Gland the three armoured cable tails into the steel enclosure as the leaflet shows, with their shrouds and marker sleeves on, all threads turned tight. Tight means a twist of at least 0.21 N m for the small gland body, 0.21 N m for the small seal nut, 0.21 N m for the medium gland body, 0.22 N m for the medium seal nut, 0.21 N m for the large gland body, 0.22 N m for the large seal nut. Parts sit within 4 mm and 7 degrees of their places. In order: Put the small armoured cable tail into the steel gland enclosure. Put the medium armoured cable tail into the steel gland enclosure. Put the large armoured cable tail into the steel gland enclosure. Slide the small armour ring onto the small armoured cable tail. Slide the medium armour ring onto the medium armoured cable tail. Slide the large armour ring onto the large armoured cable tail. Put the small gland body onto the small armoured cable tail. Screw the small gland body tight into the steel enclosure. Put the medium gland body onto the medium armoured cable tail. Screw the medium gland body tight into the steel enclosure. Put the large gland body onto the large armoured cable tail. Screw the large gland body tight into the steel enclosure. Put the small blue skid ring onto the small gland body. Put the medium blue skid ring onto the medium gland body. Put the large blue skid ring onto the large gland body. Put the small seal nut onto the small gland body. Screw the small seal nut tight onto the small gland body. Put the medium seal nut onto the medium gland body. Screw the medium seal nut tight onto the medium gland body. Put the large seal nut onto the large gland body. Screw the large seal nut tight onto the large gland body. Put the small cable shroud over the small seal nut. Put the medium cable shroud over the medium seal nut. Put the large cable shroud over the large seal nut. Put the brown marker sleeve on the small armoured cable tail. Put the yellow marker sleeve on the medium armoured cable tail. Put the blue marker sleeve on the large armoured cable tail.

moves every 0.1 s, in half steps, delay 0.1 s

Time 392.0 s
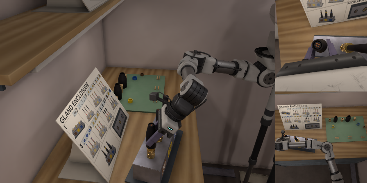C530 R508640407443582504508501600037e559604492

R502544500e494530503
R502544500
R500534500
R500522500
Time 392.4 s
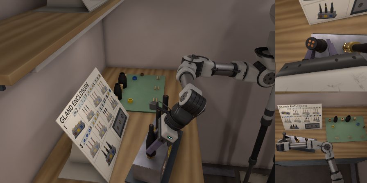C530 R508649407443582504508501600037e557610493

R500510500
R500504500
hold
hold
R500502500500500500513
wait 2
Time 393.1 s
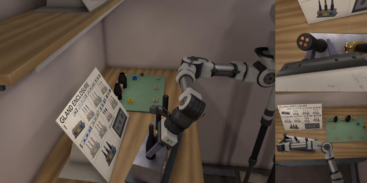C530 R508652408443582504508501600037e557611493

hold
hold
hold
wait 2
R522488498
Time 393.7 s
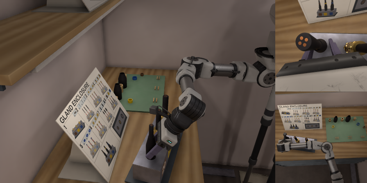C530 R508652408443582504508501600050e557611493

R544470496500498500500
R557444498500494500500
R557424502500492500508
R555414510500490500500
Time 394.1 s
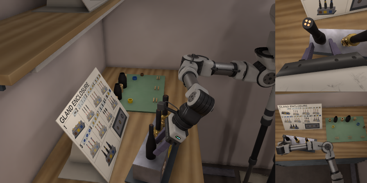C530 R515646407443582502506501600050e558608494

R551414523502488500500
R539420544502488500500
R524428563500490498500
R503444581500492498500
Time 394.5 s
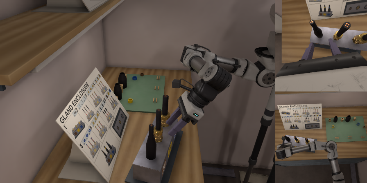C530 R526628412442582498497500600050e559598501

R484464592
R471482597502498500500e512510589
R463494596500498500500
R457502597500498500500
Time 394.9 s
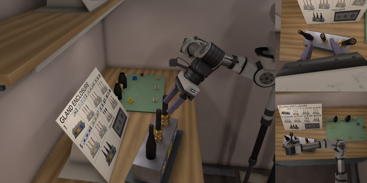C530 R524619431443582495493501600058e562597520

R455506596
R456508593
R454508594
R455508596
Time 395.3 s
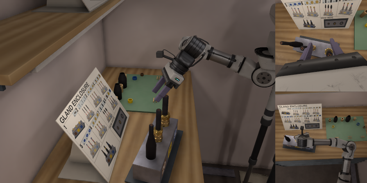C530 R515620451442582495492501600058e566601537

R454508594
R454508594e529528556
R454508594e527530550
R454512594
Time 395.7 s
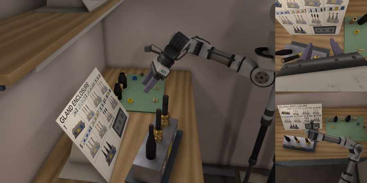C530 R505622472442582495492501600058e572606551

R454514594
R454518592500498500500
R454520590
R454526590500498500500
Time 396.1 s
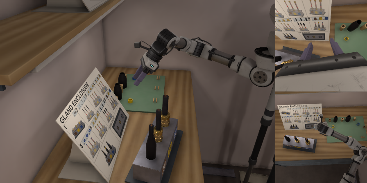C530 R495624492443582494491501600058e578612560

R455530590
R455534588500498500500
R454536584500496502500
R454542582500496502500
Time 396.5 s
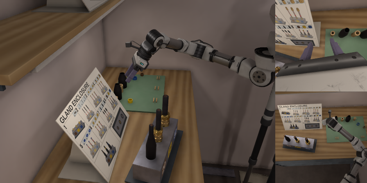C530 R484631511443582493490501599058e583617566

R454546582500496500500
R454550580500496500500
R457550575502496502500
R465544561
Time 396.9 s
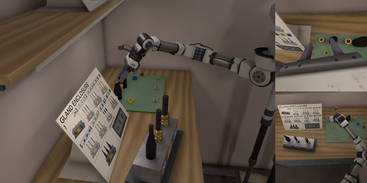C530 R474640528443582491486501599058e584623568

R473534544500498500500
R484520523500498500500
hold
hold
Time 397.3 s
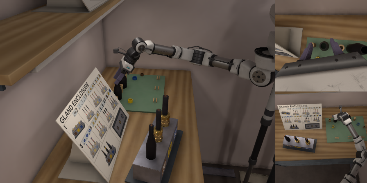C530 R468648538443582490484501599058e584626567

hold
hold
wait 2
R500518500
R500538500
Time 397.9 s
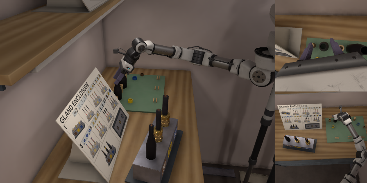C530 R468648538443582490484501599058e584626567

R500550500
R500550500
R502552500e504536499
R500552500
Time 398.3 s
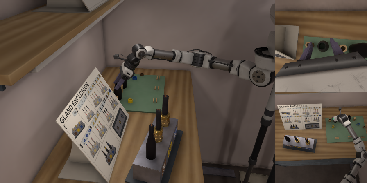C530 R468657538443582490484501599058e585631567

R500548500
R500542500
R500528500
R500518500
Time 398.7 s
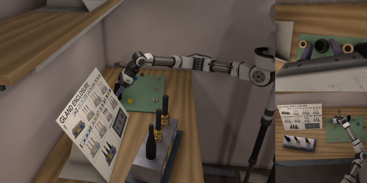C530 R468667538443582490484501599058e586638567

hold
hold
R500500500500500500460
R500500500500500500460
R500500500500500500460
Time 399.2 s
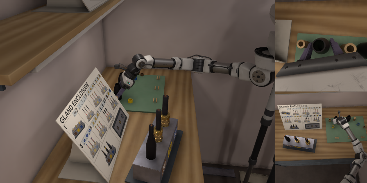C530 R468670538443582490484501599058e586639567

hold
R500500500500500500460
R500500500500500500490
R500500500500500500490
R500500500500500500490
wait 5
R513478504500502500500
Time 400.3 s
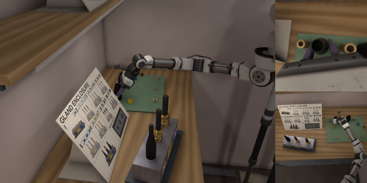C530 R468670538443582490484501599044e586639567

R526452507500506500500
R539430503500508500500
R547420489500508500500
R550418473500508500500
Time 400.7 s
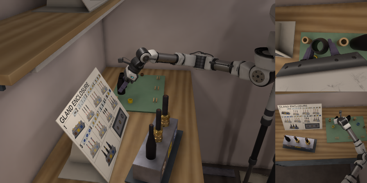C530 R474659539442581493489500599044e589635571

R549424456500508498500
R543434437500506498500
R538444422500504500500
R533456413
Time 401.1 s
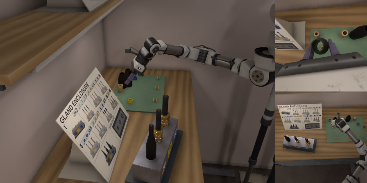C530 R484643528442581496494500600044e591627573

R530462409
R527466405
R527466405
R527466405500502498500
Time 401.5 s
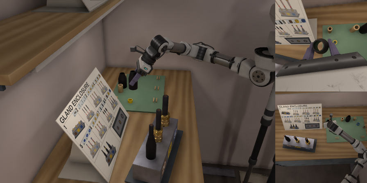C530 R491635509442581497494500600044e586621569

R527468405
R527468405e461476456
R527468405
R527466405
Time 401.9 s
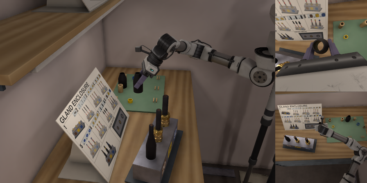C530 R497628488443582497495500600044e578614561

R527466405
R528466407498502500500
R526466408
R525468406
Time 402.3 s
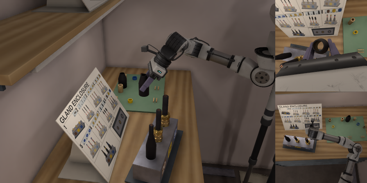C530 R503621468443582497496501600044e571607548

R527468405
R530466407
R528468407500502500500
R527478405500506500500e480476412
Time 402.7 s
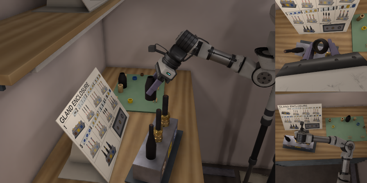C530 R510614448443582497497501600044e565599533

R528492409500508502500
R524510431500512502500
R516522454500516500500
R508518478
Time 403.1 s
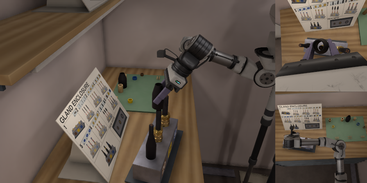C530 R515614431442582502504500600044e562595515

R503508493
hold
hold
hold
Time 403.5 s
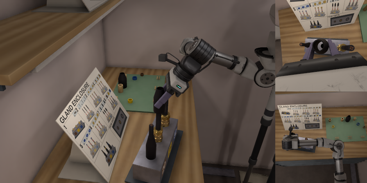C530 R516615430443582504507501600044e561595512

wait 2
R498504500
R496510501
R496516501
R498522500
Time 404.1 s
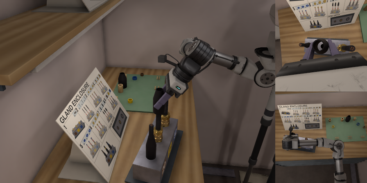C530 R515617430443582504507500600044e561596512

R500532500
R500544500e500506510
R500560500e503498514
R500568500e498512513
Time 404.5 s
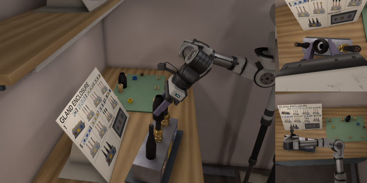C530 R515625430443582504507500600044e560598513

R500564500
R500554500
R500540500
R500530500
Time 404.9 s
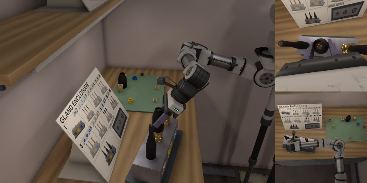C530 R515637430443582504507501600044e560601516

R500538498
R498542500
R498546500
R498546500
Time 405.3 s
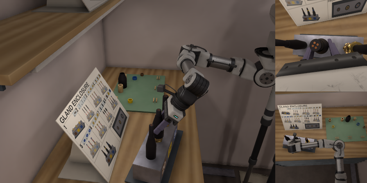C530 R515645430443582503507501600044e559605516

R500534498
R500522498
R498518498
hold
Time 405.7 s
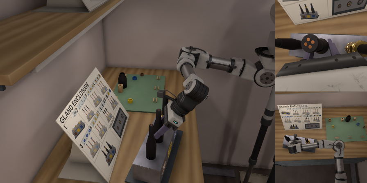C530 R515650430442581504507500600044e559608516

hold
R498512498
R498504498500502498514
hold
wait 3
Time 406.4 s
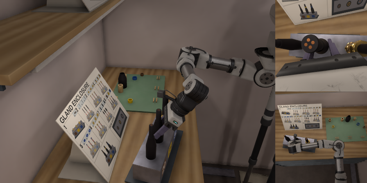C530 R515650430442582504508500600044e559608516

R500500500
hold
hold
hold
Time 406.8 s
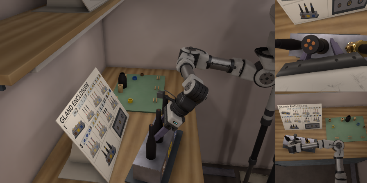C530 R515650430443582504508500600058e558608516

R522486498
R546468496
R558444495
R559424499500500500508
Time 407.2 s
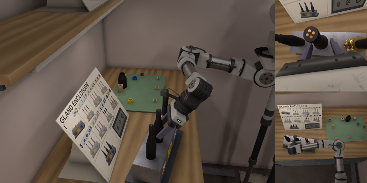C530 R520647429443582504508501600058e559606516

R558414506e517438503
R555412512500502500500e524424510
R551414525500504500500e528430517
R544416541500506498500e525450526
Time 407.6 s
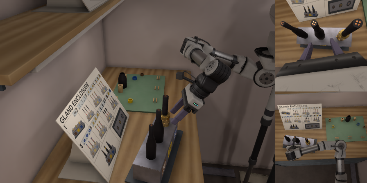C530 R532630431442581504508501600063e562593517

R529424560500508498500e524468542
R514434577500510500500
R499452592502512500500
R486466600502514500500
